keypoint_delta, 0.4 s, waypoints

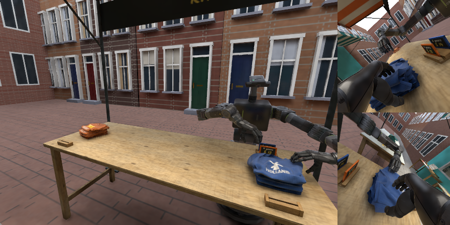R 505 378 878, 16 98 -12, 78 -21 -59, 60, tips 15 10 125, 21 85 126, 4 84 125, -12 85 121, -28 87 109. L 717 466 753, -50 83 25, 74 56 -37, 76, tips 15 -1 125, 21 -92 126, 4 -92 125, -13 -92 122, -28 -94 107. Base. Camera 545, 0 22 98, 100 0 0

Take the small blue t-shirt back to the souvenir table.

R500500500497501502504499497t500500500i500500500m500500499r500501500l500499501 L491515504495496504502499500t500499500i500500500m500500500r500500500l500500500 B500500500
